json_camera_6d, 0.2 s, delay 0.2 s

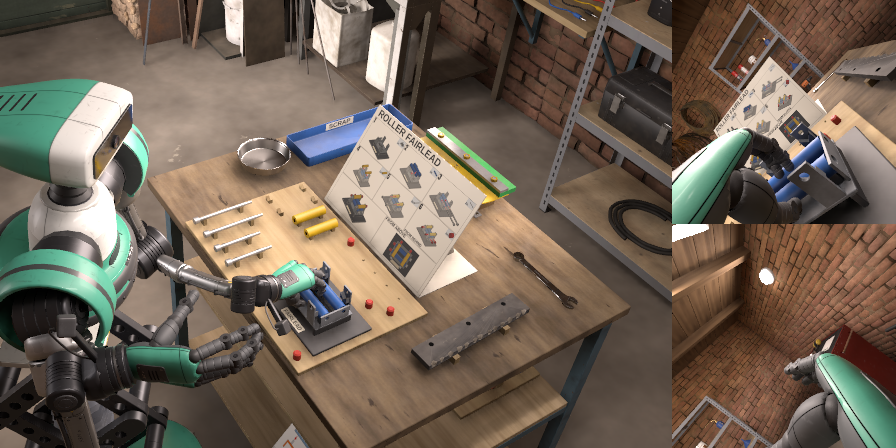R -157 125 1118, 62 -57 54, 78 38 -50, 96, tips 15 -12 123, 21 106 124, 4 106 125, -13 107 122, -28 104 102. L -59 161 1824, 20 38 90, -77 63 -10, 30, tips 15 -24 124, 24 -68 126, 7 -68 125, -10 -42 57, -22 -42 51. Base. Camera 1417, 8 -75 -66
{"right": {"position": [-0.157, 0.125, 1.118], "rotation": [-0.084, -0.731, -0.677, 0.779, 0.375, -0.502], "gripper": 0.096, "thumb": [0.015, -0.012, 0.123], "index": [0.021, 0.106, 0.124], "middle": [0.004, 0.106, 0.125], "ring": [-0.013, 0.107, 0.122], "little": [-0.028, 0.104, 0.102]}, "left": {"position": [-0.059, 0.161, 1.824], "rotation": [0.611, 0.672, -0.419, -0.767, 0.634, -0.101], "gripper": 0.030, "thumb": [0.015, -0.024, 0.124], "index": [0.024, -0.068, 0.126], "middle": [0.007, -0.068, 0.125], "ring": [-0.010, -0.042, 0.057], "little": [-0.022, -0.042, 0.051]}, "base": [0.000, 0.000, 0.000]}

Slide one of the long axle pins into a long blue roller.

{"right": {"position": [-0.158, 0.125, 1.118], "rotation": [-0.084, -0.731, -0.677, 0.779, 0.375, -0.502], "gripper": 0.096, "thumb": [0.015, -0.012, 0.123], "index": [0.021, 0.106, 0.124], "middle": [0.004, 0.106, 0.125], "ring": [-0.013, 0.107, 0.122], "little": [-0.028, 0.104, 0.102]}, "left": {"position": [-0.063, 0.126, 1.786], "rotation": [0.611, 0.671, -0.419, -0.766, 0.634, -0.102], "gripper": 0.030, "thumb": [0.015, -0.024, 0.124], "index": [0.024, -0.069, 0.126], "middle": [0.007, -0.069, 0.125], "ring": [-0.010, -0.040, 0.064], "little": [-0.021, -0.039, 0.058]}, "base": [0.000, 0.000, 0.000]}
